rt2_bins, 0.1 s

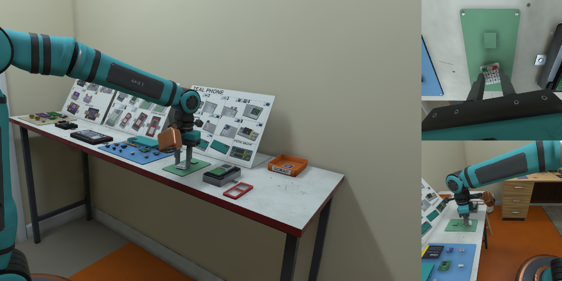R 581 223 26, 0 0 -100, 80 -60 0, 32. Base. Camera 411 -744 392, 26 93 -27, 97 -25 6

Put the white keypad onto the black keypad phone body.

0 128 128 131 128 128 128 195 128 128 128
